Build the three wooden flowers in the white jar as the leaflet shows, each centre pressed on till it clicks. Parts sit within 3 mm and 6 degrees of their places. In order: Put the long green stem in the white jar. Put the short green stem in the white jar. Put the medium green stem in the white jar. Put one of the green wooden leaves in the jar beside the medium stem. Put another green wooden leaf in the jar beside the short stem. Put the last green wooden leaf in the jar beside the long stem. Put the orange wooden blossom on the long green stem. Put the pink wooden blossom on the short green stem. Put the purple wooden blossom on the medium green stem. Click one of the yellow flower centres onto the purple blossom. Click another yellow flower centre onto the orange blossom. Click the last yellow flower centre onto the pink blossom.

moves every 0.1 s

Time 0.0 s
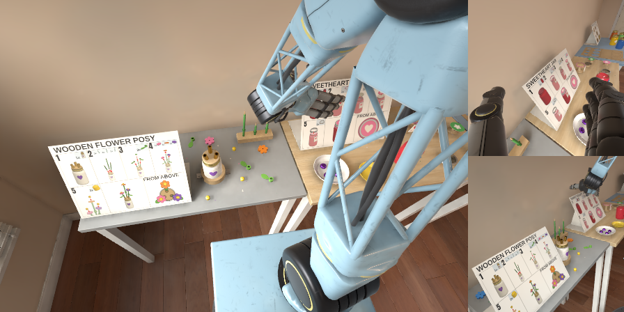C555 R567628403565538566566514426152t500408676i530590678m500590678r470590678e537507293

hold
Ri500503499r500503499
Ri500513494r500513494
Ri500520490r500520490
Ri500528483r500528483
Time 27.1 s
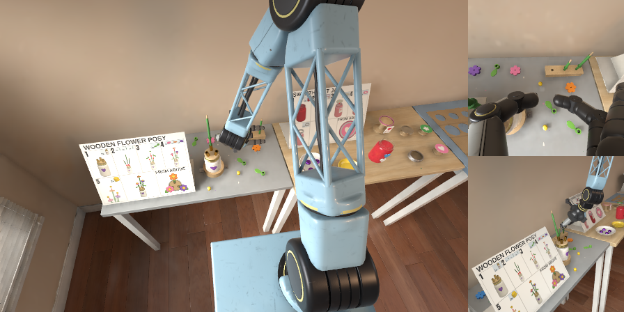C555 R503704417503577564600495502024t500475658i530625657m500523660r470625657e532540354

R528534534505512499500
R525534536505512499500
R524533537505511499500
R520531535506510500500
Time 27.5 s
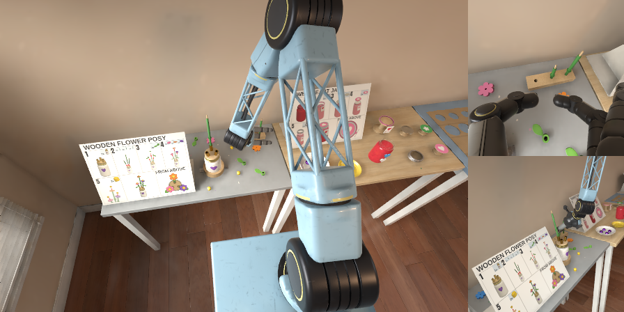C555 R514719433515573567599494484024t500475658i530625657m500523660r470625657e534556368

R518528532506509500500
R514522526505507500500
R509516520503505499500
R506510513502504499500
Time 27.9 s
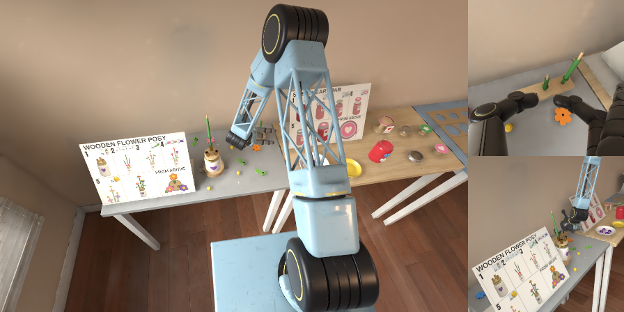C555 R520728444522569569597495474024t500475658i530625657m500523660r470625657e534569377

R503506507502502500500
R501502503
hold
hold
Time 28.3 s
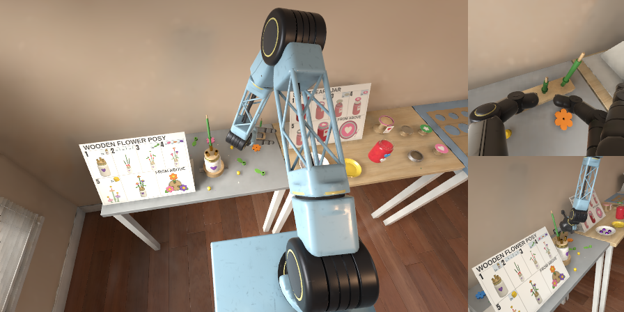C555 R520728445523568570596496473024t500475658i530625657m500523660r470625657e534572378

R500500500
hold
R501501502
R501503505
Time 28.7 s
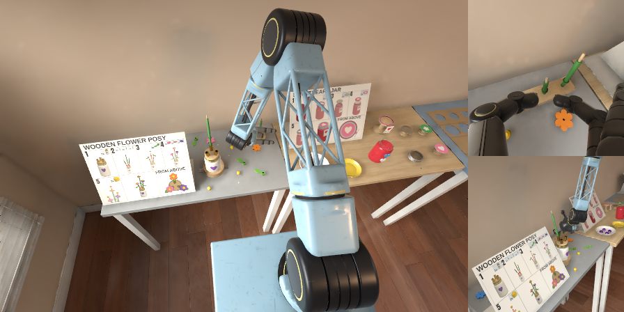C555 R520729446522568570596496473024t500475658i530625657m500523660r470625657e534572378

R503505509
R504507513
R504507514
R504507513
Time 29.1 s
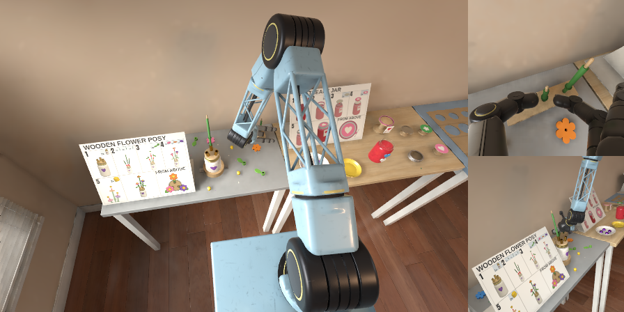C555 R522732451523568570596496473024t500475658i530625657m500523660r470625657e534575380

R503504510
R502503505
hold
R500500501
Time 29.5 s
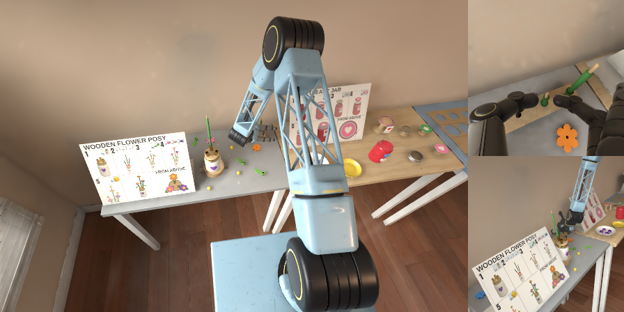C555 R523733453522568570596496473024t500475658i530625657m500523660r470625657e535577381

hold
R500500500
Rt500501500m500499500
Rt500505500m500495500
hold
Rm500495500
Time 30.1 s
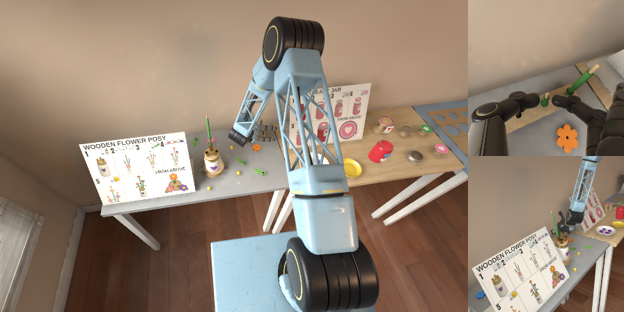C555 R523733453522568570596496473018t500478658i530625657m500519660r470625657e535577381

Rt500503500m500495500
Rt500503500m500495500
Rt500503500m500495500
Rt500504500m500495500
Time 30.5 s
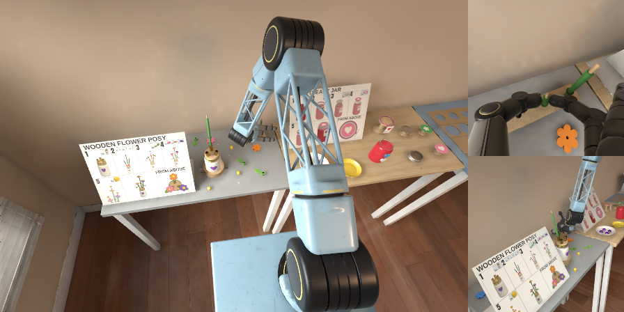C555 R523733453522568570596496473009t500481658i530625657m500514660r470625657e535577381

Rt500504500m500495500
Rt500500499m500498498
Rt500503497i500497503m500493495r500497503
Rt500505496i500493506m500489493r500493506
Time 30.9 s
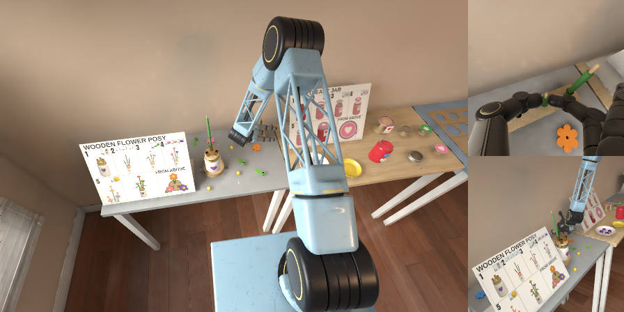C555 R523733453522568570596496473006t500482658i530625657m500512660r470624657e535577381

Rt500506496i500492507r500491508
R500497500t500507497i500492506m500489494r500492506
R500494500i500492506r500492506
R500489500i500492506r500493505
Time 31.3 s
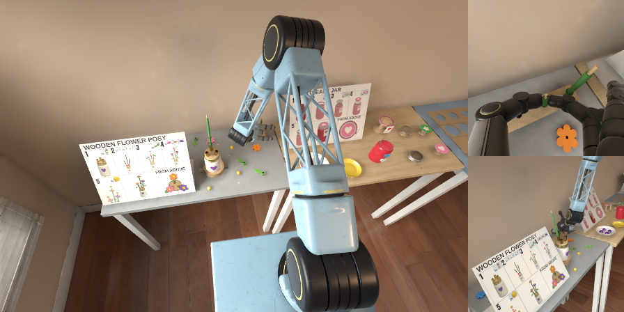C555 R523732453522568570596496473005t500483657i530614665m500511659r470611668e535576380

R500485500i500492505r500497502
R500480500i500492505m500489494
R500477499
R498476496499499500500i500494503
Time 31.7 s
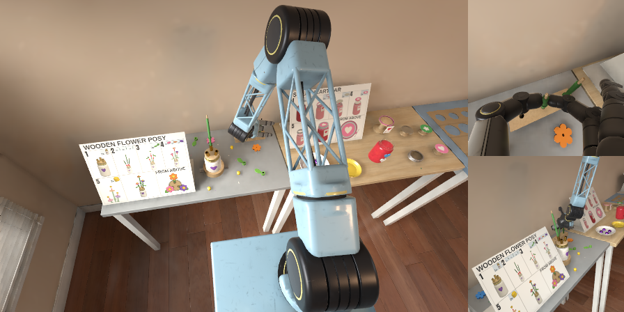C555 R523724453522568570596496473004t500483657i530606671m500511659r470605672e535569376

R495477492499498499500
R491476484500496498500i500495503
R486475477500494498500i500494503
R482473470500492498500
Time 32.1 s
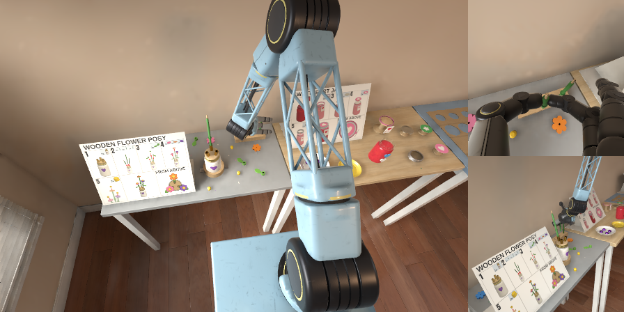C555 R520715448520568571597494478004t500483657i530601674m500511659r470605672e534558370

R479472466500491497500i500498501
R477473463500491497500i500498501
R475474461500491497500
R473475461501491497500
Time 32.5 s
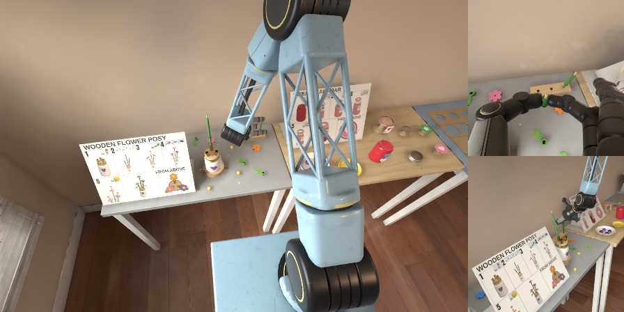C555 R509701431512567574599490493004t500483657i530596676m500511659r470605672e531546359

R472476462501491497500
R469478462501491497500
R467480463502491497500
R463484466502491497500
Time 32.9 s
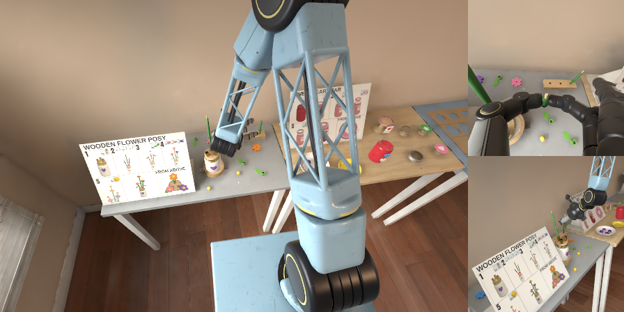C555 R495691414504564576599485507004t500483657i530596676m500511659r470605672e524537349

R460487469502491496500
R459493472502491496500
R459497475503492497500
R464502480503493497500
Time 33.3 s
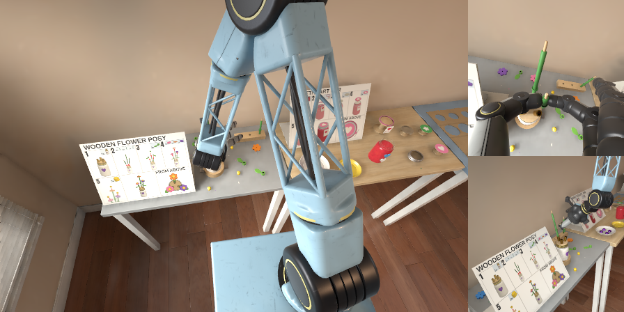C555 R477687401498561579596479519004t500483657i530596676m500511659r470605672e514535343

R470506484502493497500
R479509489501495498500
R487508494501497499500
R494507498501498500500
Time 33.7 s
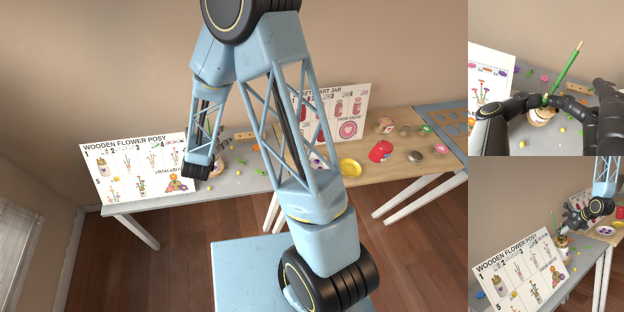C555 R467690396494560580593475526004t500483657i530596676m500511659r470605672e506539344

R498504499
R500502500
hold
hold
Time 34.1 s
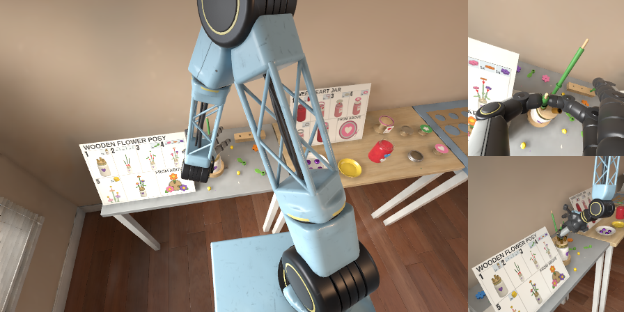C555 R467692396493559580593475526004t500483657i530596676m500511659r470605672e505540345

hold
R501501500
R502503501
R502504502
R501503502
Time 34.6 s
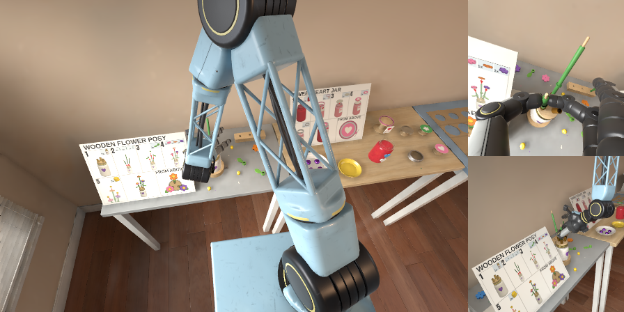C555 R467693397493559580593475527004t500483657i530596676m500511659r470605672e505541346

R501504501
R501505500
R501505500
R501504501
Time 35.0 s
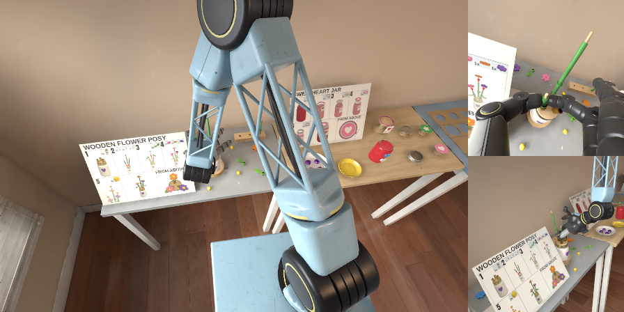C555 R468695397493559580593475526004t500483657i530596676m500511659r470605672e505543348

R502504501
R502505501
R501505500
R501505500
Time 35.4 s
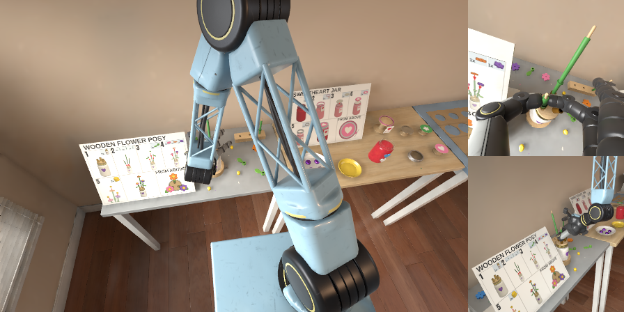C555 R468697397493559580593475526004t500483657i530596676m500511659r470605672e504545350

R501505500
R501505501
R501505501
R501505501
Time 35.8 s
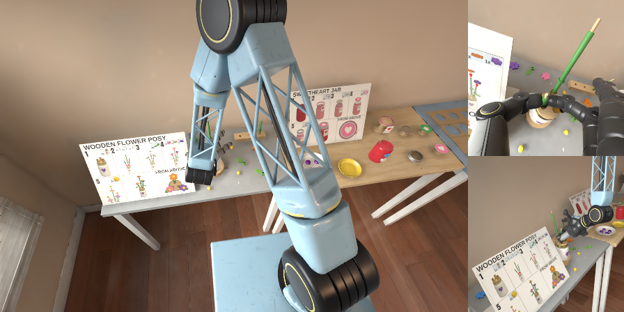C555 R468699398493559580593475526004t500483657i530596676m500511659r470605672e503547352

R501505500
R501504500
R500500500
hold
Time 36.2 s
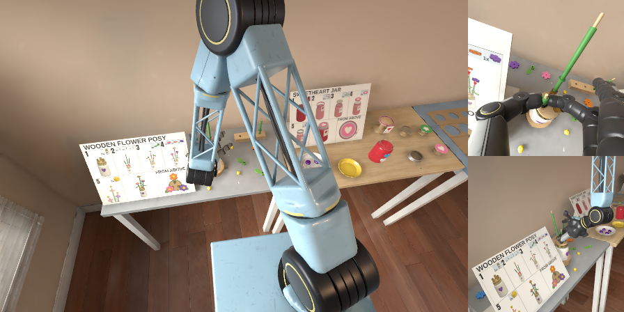C555 R469700398493559580593475526004t500484657i530596676m500511659r470605672e503548352

hold
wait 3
Rt500505498m500491496r500502499
Rt500502499m500496498r500501499
Rt500499500m500499500r500501500
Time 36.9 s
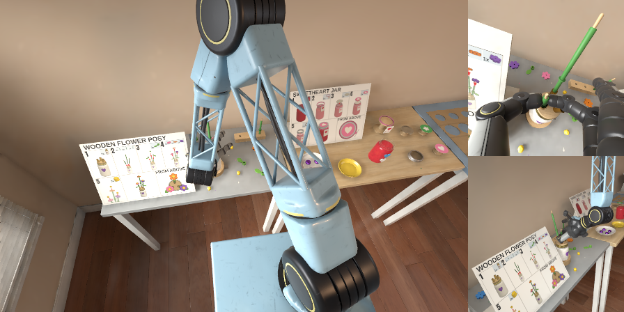C555 R468700398493559580593475526005t500483657i530596676m500511659r470606672e503548352

Rm500501500
Rt500499500r500499501
Rt500499500m500501500r500499501
Rt500497500i500502499m500503500r500501499
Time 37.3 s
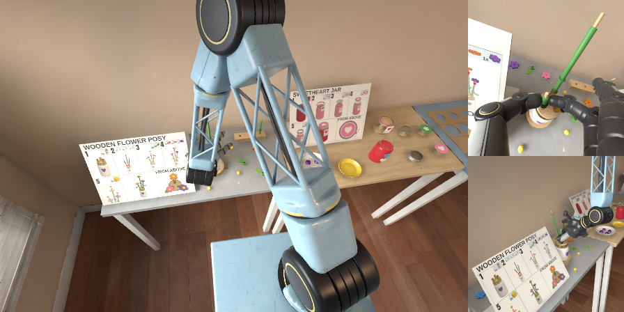C555 R469700398493559580593475526008t500482657i530596676m500513660r470605672e503548352

Rt500493501i500510495m500508500r500506496
Rt500491501i500517490m500510500r500508495
Rt500495500i500520487m500507500r500515489
Rt500498500i500518487r500509493
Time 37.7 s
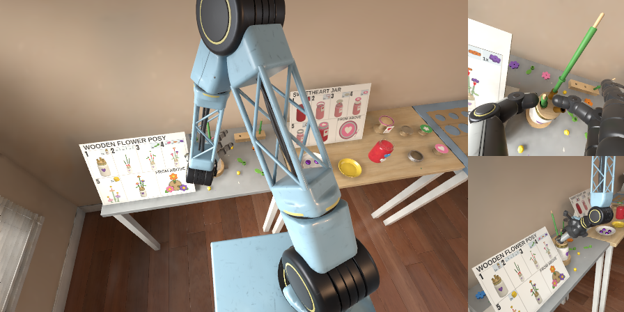C555 R469700398493559580593475526024t500475658i530611668m500522660r470611668e503548352

Ri500513490
R501499500r500511491
R501498498i500504497r500512490
R501497495
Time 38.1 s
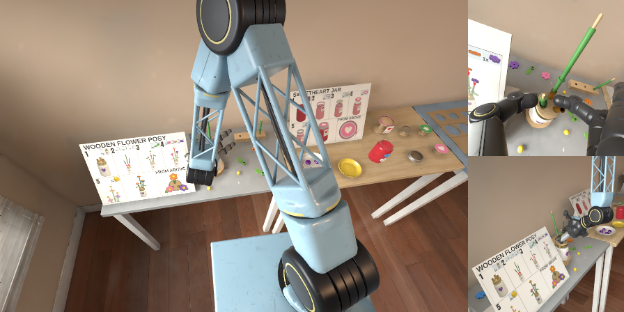C555 R469700398493559580593475526025t500475657i530624658m500523660r470620661e503548352

R502496490i500501499
R503494487r500502498
R507495486499499501500
R513498487497498501500i500503497
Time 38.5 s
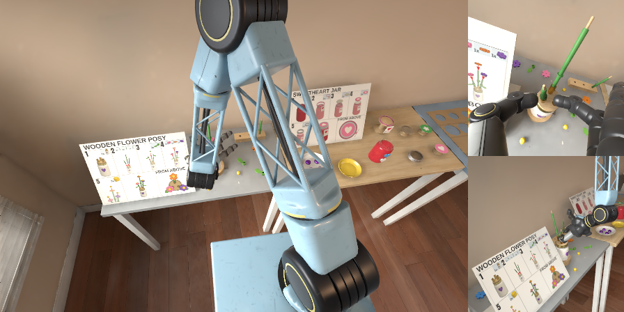C555 R470698392492560580593476527025t500475658i530622659m500523660r470623658e504545350

R524504493495497501500i500503497r500502498
R533510499494496501500
R538514506493495502500e532497511
R541516512492494502500e539498512
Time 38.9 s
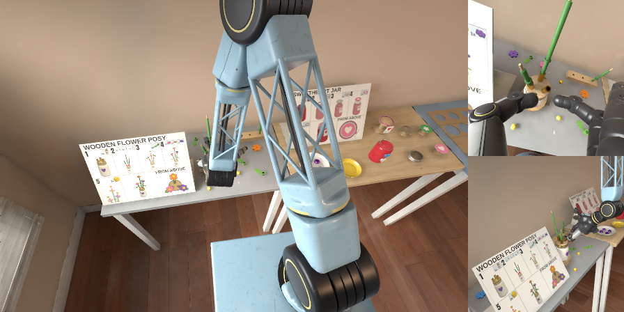C555 R483701391486566574592480534025t500475658i530622659m500523660r470623659e514543353

R541517516491494502500
R541518520491495502500i500504496
R540518523492495503500
R539518527492495503500
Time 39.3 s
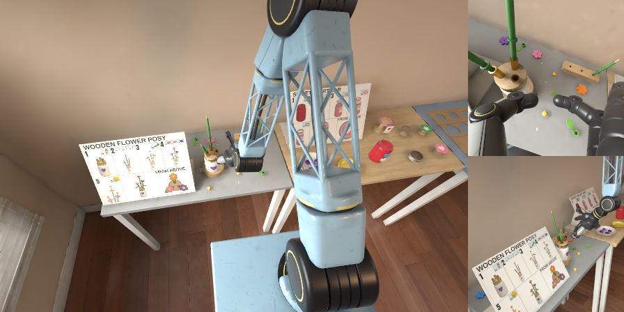C555 R497708398480573565590487542025t500475658i530622659m500523660r470623659e536545359

R539519530492495503500
R539520534492495502500
R538520537492495502500
R537519541492495501500
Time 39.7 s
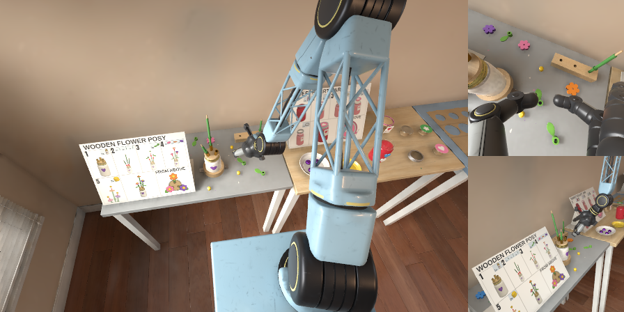C555 R516718413472580553586496551025t500475658i530622659m500523660r470623659e560551364

R536519542492495500500
R532517544492495499500
R529514545492495497500
R526508542493497494500
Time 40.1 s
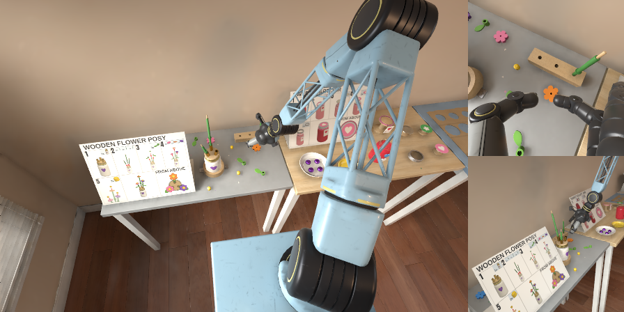C555 R530726432470586541582501557025t500475658i530622659m500523660r470623659e579561367

R522504538493498492500
R516500530494499491500
R514497522496501491500
R509495513498501493500
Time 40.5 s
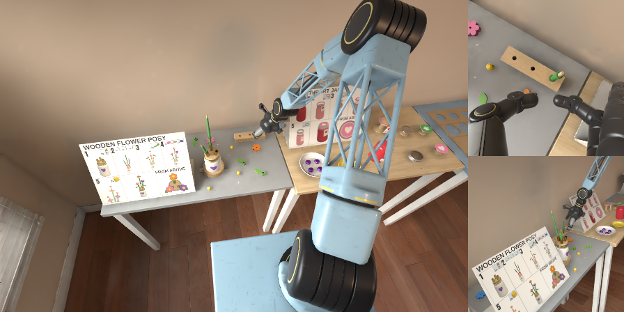C555 R538727444479592533581498559025t500475658i530622659m500523660r470623659e575563369

R504496507499501496500
hold
R500499501
R499499500500500499500
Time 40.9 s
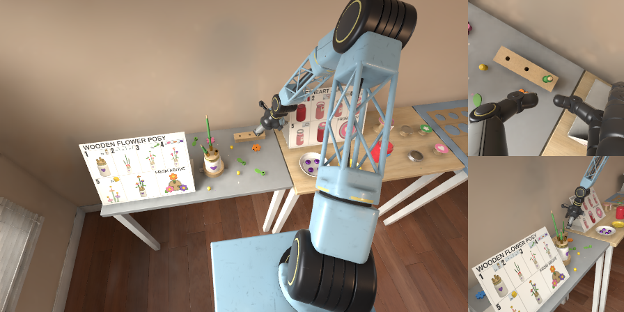C555 R540726447483593531581495558025t500475658i530622659m500523660r470623659e572562370

hold
hold
R499501502
R496503505
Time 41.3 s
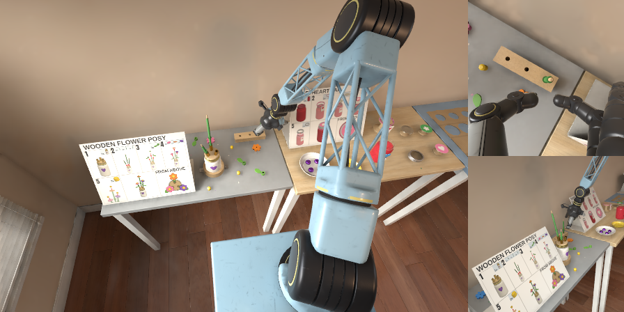C555 R540726448484594531581494558025t500475658i530622659m500523660r470623659e570562370

R493505509
R492506512
R492507512500500499500
R493506512
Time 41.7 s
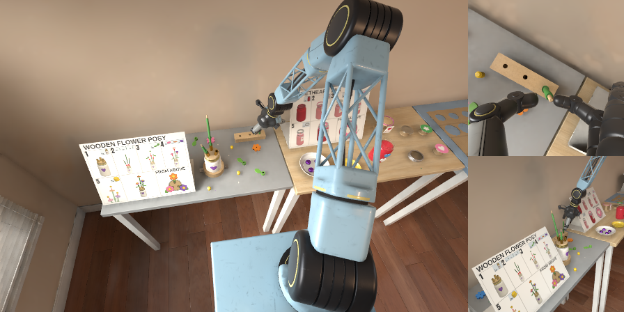C555 R537729452484594531581494558025t500475658i530622659m500523660r470623659e567566373

R494505508
R497503505
hold
R500500501
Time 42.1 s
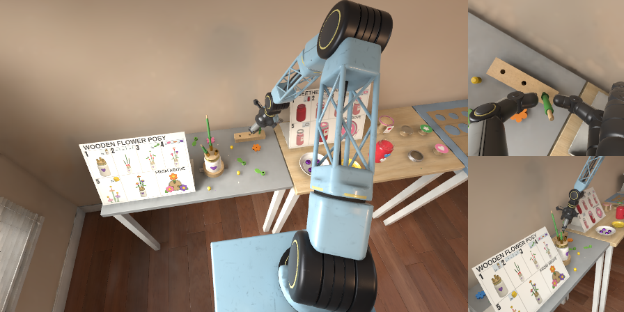C555 R535730455485594531581494558025t500475658i530622659m500523660r470623659e566568375

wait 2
Rt500502500i500503497m500499500r500502498
Rt500505500m500495500
hold
Rt500504500i500503497m500495500
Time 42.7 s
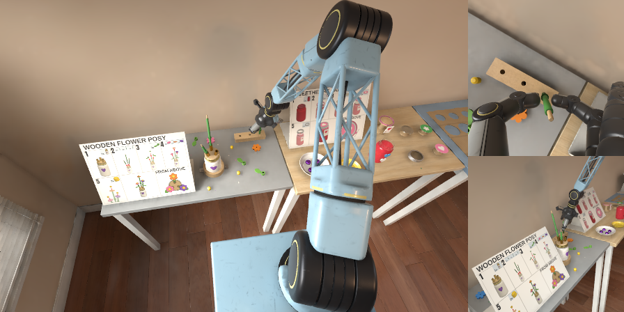C555 R535730455485594531581494558018t500478658i530621660m500519660r470622660e566568375

Rt500503500m500495500
Rt500503500m500495500
Rt500503500m500495500
Rt500504500m500495500
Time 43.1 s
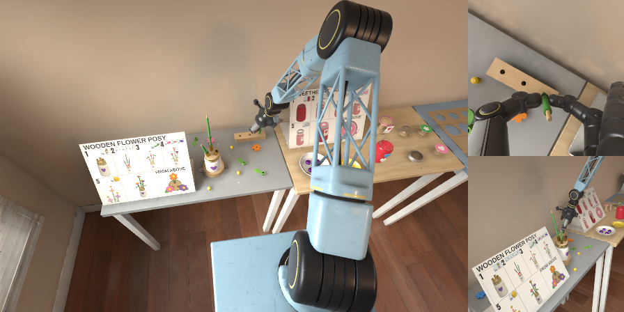C555 R535730455485594531581494558009t500481658i530621661m500513660r470622660e566568375

Rt500504500m500495500
Rt500500499m500498499
Rt500502498i500501499m500494496r500500499
Rt500505496i500497502m500490493r500496503
R500499500t500507496i500494505m500489493r500493506
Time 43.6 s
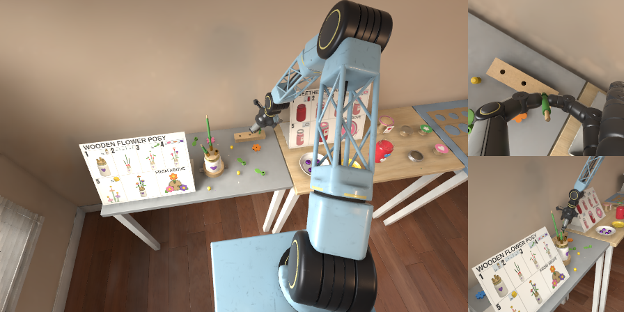C555 R535730455485594531581494558006t500482657i530618663m500511659r470618663e566568375

R500497500t500508496i500493505m500489494r500494505
R500494500t500507497i500495503m500489495r500495503
R500489500i500496503r500496503
R500484500i500493504r500497502
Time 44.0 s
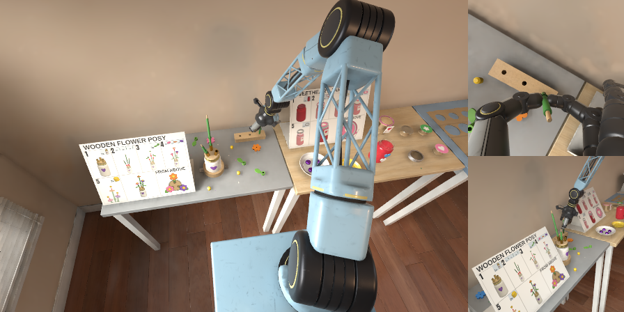C555 R535727455485594531581494558004t500483657i530610668m500511659r470608670e566566374

R500480499
R499477498i500497502
R496477495500500501500i500495502
R491478491500499502500r500499501
